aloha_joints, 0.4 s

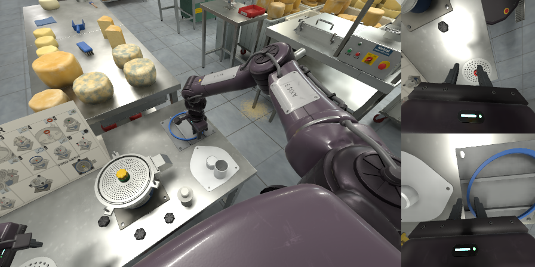R joints 88 35 -127 66 -54 12 -144, 557 -309 40, 0 0 -100, 100 0 0, 28. L joints 120 70 -132 126 -73 0 -153, 365 297 183, 0 0 -100, -90 43 0, 42. Torso joints 785. Base. Camera 119 -41 709, 51 -34 -79, -55 -84 0
[2.088, 1.217, -2.308, 2.200, -1.269, -0.009, -2.673, 0.38, 1.533, 0.613, -2.213, 1.157, -0.937, 0.216, -2.517, 0.25, 0.785, 0.000, 0.000, 0.000]

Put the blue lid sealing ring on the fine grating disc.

[2.088, 1.217, -2.308, 2.200, -1.269, -0.009, -2.673, 0.38, 1.505, 0.595, -2.216, 1.126, -0.919, 0.219, -2.520, 0.00, 0.785, 0.000, 0.000, 0.000]
